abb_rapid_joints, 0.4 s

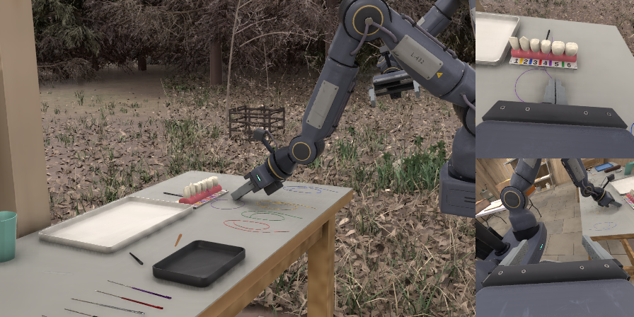R joints -9 29 -15 108 47 85 55, 352 -52 1019, -38 86 -35, 92 32 -22, 110. L joints 29 43 -4 106 156 30 -6, 569 412 815, 80 9 -59, 12 -99 0, 1. Torso joints 487. Camera -216 1520 1197, 56 -80 -21, -82 -57 -2
T_ROB_R: MoveAbsJ [-8.8,29.0,-15.0,108.3,47.1,84.6,55.5], vmax, fine, tool0;
T_ROB_R: g_MoveTo 110.0;
T_ROB_L: MoveAbsJ [28.9,42.7,-4.3,106.4,155.5,29.7,-5.8], vmax, fine, tool0;
T_ROB_L: g_MoveTo 0.6;
Set_torso [486.6];

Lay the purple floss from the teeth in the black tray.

T_ROB_R: MoveAbsJ [-8.8,29.0,-15.0,108.4,47.0,84.6,55.5], vmax, fine, tool0;
T_ROB_L: MoveAbsJ [28.8,34.3,-3.8,111.3,153.7,26.1,-4.0], vmax, fine, tool0;
T_ROB_L: g_MoveTo 5.0;
